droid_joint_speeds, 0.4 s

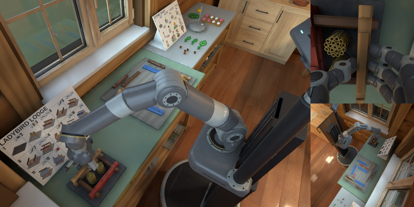R joints -38 43 3 82 -22 62 26, 563 411 99, 5 -1 -100, 100 0 5, 14, tips 0 -19 175, 30 18 178, 0 18 178, -30 18 177. Torso joints 729. Base. Camera 104 614 1025, 31 -58 -75, -85 -52 4

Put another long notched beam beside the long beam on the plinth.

[0.00, 0.02, 0.00, -0.02, 0.00, 0.00, 0.01, 1.00, 0.000, 0.000, 0.000, 0.000, 0.000, 0.000, 0.000, 0.000, 0.000, 0.000, 0.000, 0.000, 0.000, 0.000, 0.000, 0.000]
